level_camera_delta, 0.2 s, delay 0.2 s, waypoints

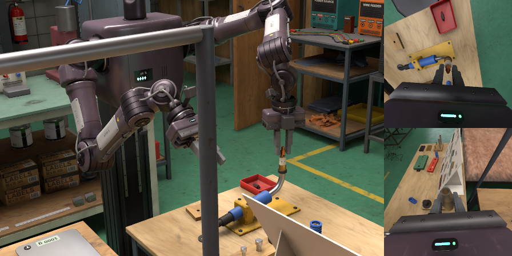R 34 481 1105, 54 59 -60, -74 0 -67, 25. L 236 572 1378, 0 100 0, 98 0 19, 20. Base. Camera 756, -1 34 94, 100 4 0

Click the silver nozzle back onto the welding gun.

R500500500500500500475 L500500500500451500500 B499500500
